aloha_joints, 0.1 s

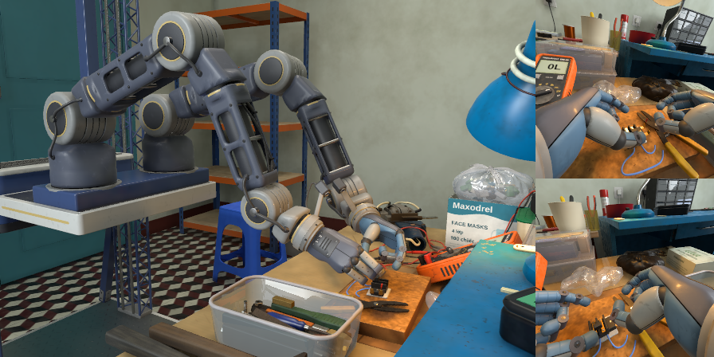R joints 1 61 5 97 -2 -42 59, 872 -70 654, 54 58 -61, 76 -65 5, 6, tips 14 26 90, 15 53 92, 5 37 62, -8 34 55. L joints 5 68 7 84 123 44 -91, 862 -18 652, 13 -85 -52, -99 -12 -5, 25, tips 13 -13 105, 13 -66 106, 5 -37 63, -8 -34 56. Torso joints 357. Camera 1092 -758 931, -53 83 -17, 85 53 0
[0.081, 1.189, 0.122, 1.463, 2.151, 0.770, -1.591, 0.31, 0.013, -0.013, 0.105, 0.013, -0.066, 0.106, 0.005, -0.037, 0.063, -0.008, -0.034, 0.056, 0.024, 1.069, 0.083, 1.700, -0.041, -0.724, 1.031, 0.08, 0.014, 0.026, 0.090, 0.015, 0.053, 0.092, 0.005, 0.037, 0.062, -0.008, 0.034, 0.055, 0.357]

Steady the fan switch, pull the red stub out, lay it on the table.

[0.064, 1.235, 0.125, 1.421, 2.171, 0.765, -1.607, 0.25, 0.013, -0.017, 0.105, 0.013, -0.061, 0.106, 0.005, -0.037, 0.063, -0.008, -0.034, 0.056, 0.025, 1.090, 0.087, 1.674, -0.051, -0.717, 1.031, 0.08, 0.015, 0.026, 0.091, 0.015, 0.053, 0.092, 0.005, 0.037, 0.062, -0.008, 0.034, 0.055, 0.357]
